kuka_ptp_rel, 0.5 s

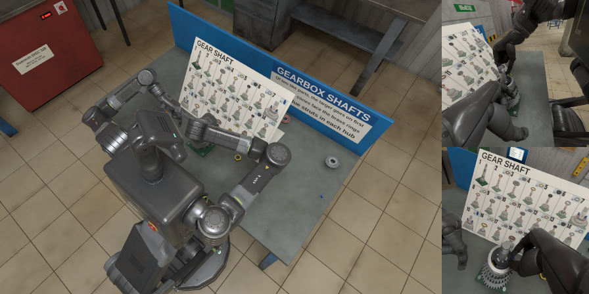R joints 87 4 -82 121 45 -98 115, 354 133 966, 1 34 -94, 100 0 1, 0, tips 15 36 125, 16 58 126, 6 44 67, -10 41 59, -21 41 54. L joints 13 62 7 121 114 -94 -11, 283 263 954, -43 -26 -87, -50 87 -1, 46, tips 15 -5 124, 15 -89 125, 6 -44 74, -10 -40 66, -22 -39 59. Torso joints 254. Base. Camera -97 -366 1924, 38 33 -86, 65 -76 -1

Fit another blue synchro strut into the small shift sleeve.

R: PTP_REL {A1 -0.50, A2 -0.86, A3 -0.68, A4 -0.47, A5 -0.90, A6 -1.36, A7 1.92}
R: GRIP(0.0)
L: GRIP(46.2)
